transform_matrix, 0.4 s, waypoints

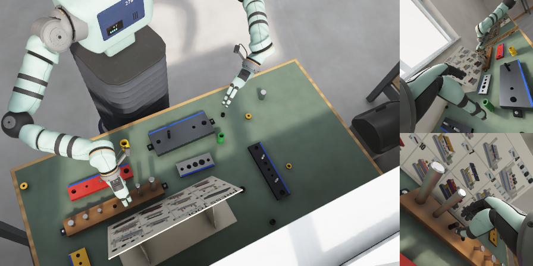R 517 -370 84, 0 0 -100, 96 -30 0, 26, tips 13 20 105, 20 59 106, 5 59 105. L 515 122 208, -1 -37 -93, -34 88 -35, 81, tips 13 10 103, 18 -89 104, 3 -90 105. Base. Camera 896 -439 1229, -30 33 -89, 68 73 4
right matrix: 0.295 0.955 -0.002 0.517 0.955 -0.295 0.000 -0.370 0.000 -0.002 -1.000 0.084; gripper: 0.026; thumb: 0.013 0.020 0.105; index: 0.020 0.059 0.106; middle: 0.005 0.059 0.105
left matrix: -0.942 -0.335 -0.009 0.515 -0.308 0.877 -0.369 0.122 0.132 -0.345 -0.929 0.208; gripper: 0.081; thumb: 0.013 0.010 0.103; index: 0.018 -0.089 0.104; middle: 0.003 -0.090 0.105
base: 0.000 0.000 0.000

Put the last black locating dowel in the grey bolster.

right matrix: 0.287 0.958 -0.003 0.518 0.958 -0.287 0.000 -0.368 -0.001 -0.003 -1.000 0.056; thumb: 0.013 0.021 0.105; middle: 0.005 0.058 0.106
left matrix: -0.942 -0.335 -0.009 0.515 -0.308 0.877 -0.370 0.122 0.132 -0.345 -0.929 0.208
